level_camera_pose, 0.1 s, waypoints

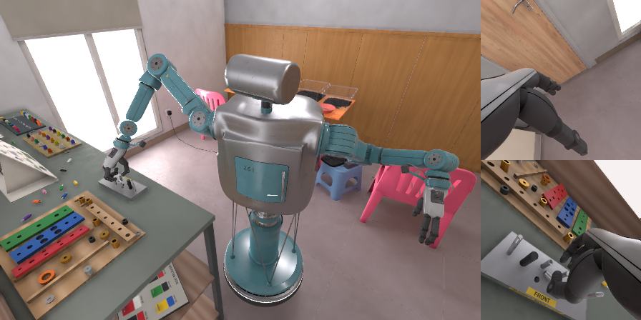R -523 622 795, 0 100 0, -60 0 -80, 10, tips 18 29 107, 18 65 108, 6 43 74. L 579 626 527, 0 100 0, 33 0 95, 96, tips 15 12 123, 21 -106 124, 4 -106 125. Base. Camera 676, -1 56 83, 100 1 0
R369655449500600500440500420010t500500500i500500500m500500500 L645656382500600500533500595096t500500500i500500500m500500500 B500500500

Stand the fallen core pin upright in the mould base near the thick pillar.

R369659449500600499441500419010t500499500m500500501
